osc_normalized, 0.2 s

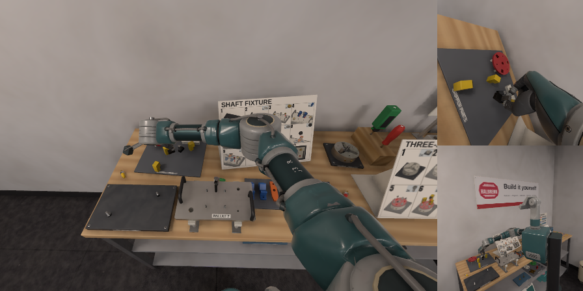R 677 -15 112, 4 -34 -94, 100 9 0, 1, tips 15 35 125, 16 57 126, 7 45 63, -10 43 56, -22 42 51. Base. Head -20 47. Camera 131 -29 666, 64 -23 -73, -34 -94 0

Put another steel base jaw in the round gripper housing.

[-0.062, -0.086, 0.134, 0.054, -0.047, -0.028, 1.00, 0.000, 0.000, 0.000, 0.000, 0.000, 0.000, 0.000, 0.000, 0.000, 0.000, 0.000, 0.000, 0.000, 0.000, 0.000, 0.000, 0.000, 0.000, 0.000, 0.000]
